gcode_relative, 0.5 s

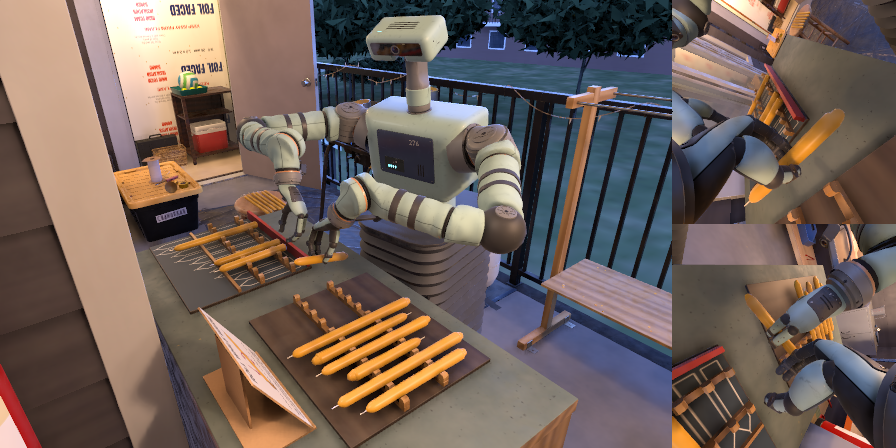R 504 -50 988, 31 -29 -90, 10 96 -28, 27, tips 12 20 104, 18 59 106, 4 60 105. L 473 31 939, 30 1 -95, 3 100 2, 15, tips 12 -25 104, 17 -52 105, 4 -53 105. Base. Camera 1080 711 1468, -63 -65 -44, -70 71 -4

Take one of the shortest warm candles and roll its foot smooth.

T1 G91 G1 X-13.1 Y42.0 Z-13.4 A0.0 B-0.5 C0.0 S27.5
T2 G91 G1 X-19.4 Y-40.9 Z-8.9 A-4.2 B-2.3 C1.0 S0.0
